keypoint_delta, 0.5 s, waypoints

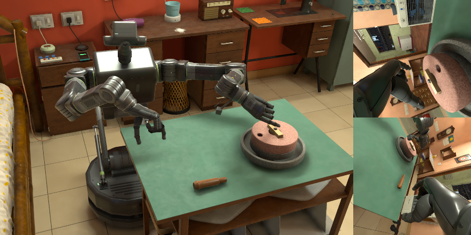R -75 807 1090, 16 91 -37, 96 -7 26, 50, tips 15 2 124, 15 91 125, 6 43 74, -10 40 66, -21 39 60. L 390 842 1288, 80 54 27, -33 1 94, 69, tips 15 10 124, 15 -103 124, 6 -43 74, -10 -40 66, -21 -39 60. Base. Camera 1015, 1 55 84, 100 -2 0

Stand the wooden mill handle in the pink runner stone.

R501500500504500501495500499t500501501i501498499m500500500r500500500l500500500 L486455495499499505502499497t501500500i500500500m500500499r500500499l501500500 B500500500
